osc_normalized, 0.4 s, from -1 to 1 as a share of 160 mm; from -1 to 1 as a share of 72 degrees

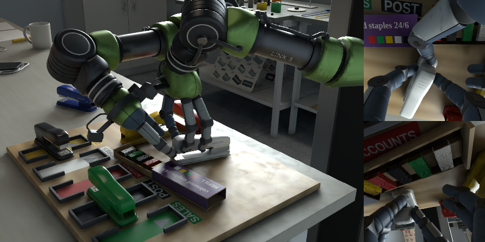R 467 -93 791, -64 7 -76, -19 -98 6, 54, tips 0 -36 146, 12 35 146, -12 35 146. L 447 -53 808, -1 7 -100, 4 -100 -7, 31, tips 0 20 146, 12 -17 149, -12 -41 147. Camera 873 525 1160, -54 -74 -40, -80 59 -1

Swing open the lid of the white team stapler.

[0.000, 0.000, 0.000, 0.000, 0.000, 0.000, 0.03, 0.000, 0.000, 0.000, 0.000, 0.000, 0.000, 0.000, 0.000, 0.000, -0.013, 0.005, 0.053, -0.010, -0.017, 0.001, 0.75, 0.000, 0.000, 0.000, 0.000, 0.000, 0.000, 0.000, 0.000, 0.000]
